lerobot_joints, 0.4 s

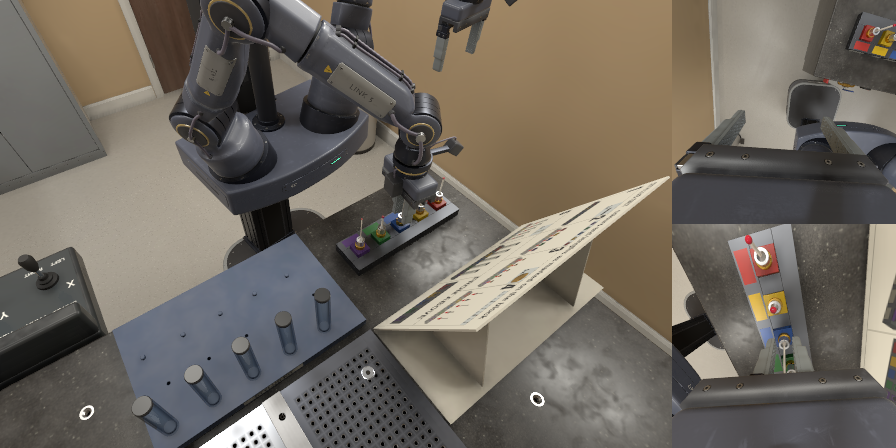R joints -29 43 -1 93 -21 55 -33, 457 -7 66, 0 0 -100, 97 -25 0, 23. L joints -13 -10 -11 109 -22 82 5, 311 301 239, 0 0 -100, 0 -100 0, 110. Torso joints 495. Base. Camera 762 -464 664, -48 43 -77, 67 74 0
{"right_j1.pos": -29.3, "right_j2.pos": 43.3, "right_j3.pos": -1.1, "right_j4.pos": 92.6, "right_j5.pos": -20.7, "right_j6.pos": 55.5, "right_j7.pos": -33.4, "right_grip.pos": 21, "left_j1.pos": -13.0, "left_j2.pos": -10.3, "left_j3.pos": -11.3, "left_j4.pos": 108.9, "left_j5.pos": -22.3, "left_j6.pos": 82.5, "left_j7.pos": 5.1, "left_grip.pos": 100, "t1.pos": 495.0, "forward.pos": 0.0, "left.pos": 0.0, "turn_left.pos": 0.0}

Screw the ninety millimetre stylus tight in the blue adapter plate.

{"right_j1.pos": -20.5, "right_j2.pos": 44.0, "right_j3.pos": 11.3, "right_j4.pos": 92.5, "right_j5.pos": -30.1, "right_j6.pos": 58.3, "right_j7.pos": -77.8, "right_grip.pos": 21, "left_j1.pos": -13.0, "left_j2.pos": -10.3, "left_j3.pos": -11.3, "left_j4.pos": 108.9, "left_j5.pos": -22.3, "left_j6.pos": 82.5, "left_j7.pos": 5.1, "left_grip.pos": 100, "t1.pos": 495.0, "forward.pos": 0.0, "left.pos": 0.0, "turn_left.pos": 0.0}
